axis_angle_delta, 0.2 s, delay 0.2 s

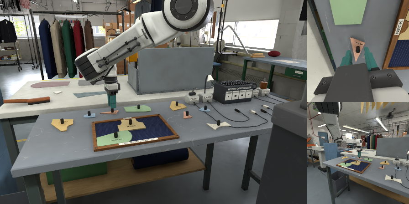R 885 122 911, 0 0 -100, -99 -10 0, 38. Base. Camera -170 281 1295, 88 -33 -33, -35 -94 1

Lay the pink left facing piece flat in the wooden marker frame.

position: 0.0 0.1 -1.4; rotation: 0.15 -0.27 0.95 0.2
base: 0.0 0.0 0.0
